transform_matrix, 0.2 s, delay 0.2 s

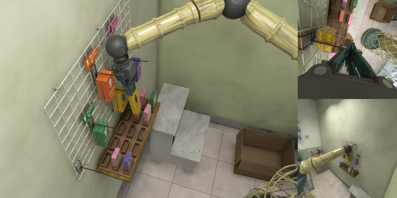R 886 -291 377, -19 4 -98, -96 23 19, 1. Base. Camera 740 496 1301, 5 -62 -78, -100 -8 0
matrix: -0.230 -0.955 -0.185 0.886 -0.973 0.226 0.043 -0.291 0.001 0.190 -0.982 0.377; gripper: 0.001
base: 0.000 0.000 0.000

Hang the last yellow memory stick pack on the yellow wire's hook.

matrix: -0.230 -0.973 -0.024 0.909 -0.973 0.230 0.004 -0.297 0.002 0.024 -1.000 0.372; gripper: 0.000
